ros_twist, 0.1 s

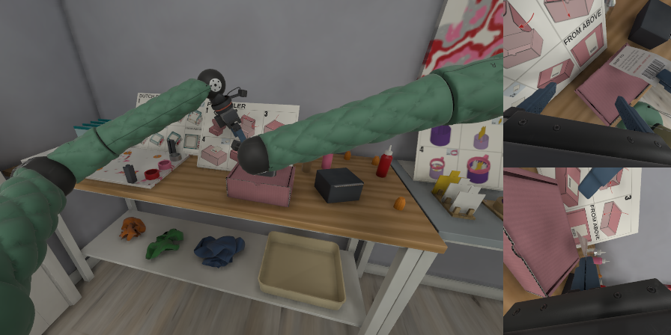R 758 100 165, 91 -9 -40, 40 1 91, 0. L 843 240 179, 23 -36 -90, -83 -55 0, 110. Base. Camera 151 26 448, 85 21 -47, 24 -97 0

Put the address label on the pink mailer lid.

right_twist: {linear: {x: -0.028, y: 0.134, z: -0.066}, angular: {x: 0.01, y: -0.02, z: -0.09}}
right_gripper: {position: 0.000}
left_twist: {linear: {x: 0.000, y: -0.004, z: 0.001}, angular: {x: 0.00, y: 0.00, z: 0.00}}
left_gripper: {position: 0.110}
cmd_vel: {linear: {x: 0.000, y: 0.000}, angular: {z: 0.00}}
